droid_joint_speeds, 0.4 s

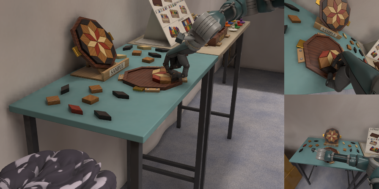R joints 77 30 -94 109 40 -92 105, 540 -38 24, 1 2 -100, 91 -41 0, 12, tips 17 27 107, 18 64 108, 7 45 63, -10 42 56, -22 42 51. Torso joints 646. Base. Camera 157 1147 479, 36 -85 -39, -92 -40 1

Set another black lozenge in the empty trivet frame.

[-0.04, -0.04, -0.13, 0.08, -0.36, -0.09, 0.16, 1.00, 0.000, 0.000, 0.000, 0.000, 0.000, 0.000, 0.000, 0.000, 0.000, 0.000, 0.000, 0.000, 0.000, 0.000, 0.000, 0.000, 0.000, 0.000, 0.000]
